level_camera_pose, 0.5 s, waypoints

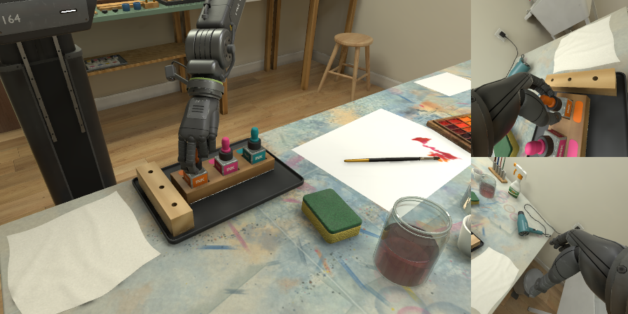R -299 94 315, 0 100 0, 63 0 -77, 81, tips 13 -10 103, 18 89 104, 3 90 105, -11 90 102, -24 88 86. L -76 360 502, 2 100 1, 21 -2 98, 33, tips 12 -17 104, 20 -63 105, 5 -62 106, -8 -35 48, -18 -35 44. Base. Camera 442, 0 57 82, 100 1 0
R425524329500600500563500423081t500500500i500500500m500500500r500500500l500500500 L481590376502600501521498598033t500500500i500500500m500500500r500500500l500500500 B500500500

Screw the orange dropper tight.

R425523329500600500563500423081 L481590376500600501427499568036t501502500i500498500m500498500r500500506l500502504
